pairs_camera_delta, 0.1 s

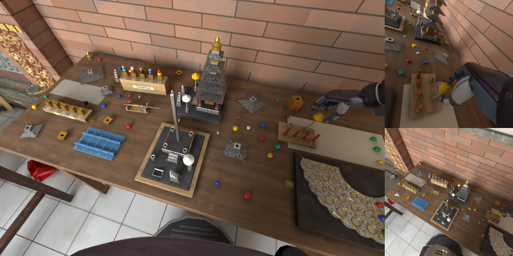R 402 -39 543, -14 63 76, -55 -69 47, 15, tips 13 19 104, 13 58 105, 6 37 59, -8 34 53, -17 33 48. Base. Head 7 56. Camera 1323, 0 -56 -83

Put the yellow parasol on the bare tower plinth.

position x=-1 y=-13 z=-20 rotation rx=+0.0 ry=+0.0 rz=+0.0 grip=-15 thumb thumb_x=+0 thumb_y=+7 thumb_z=-1 index index_x=+1 index_y=-7 index_z=-1 middle middle_x=+0 middle_y=+0 middle_z=-2 ring ring_x=+0 ring_y=+0 ring_z=-2 little little_x=+0 little_y=+0 little_z=-2 | head pan=-0.1 tilt=+0.0
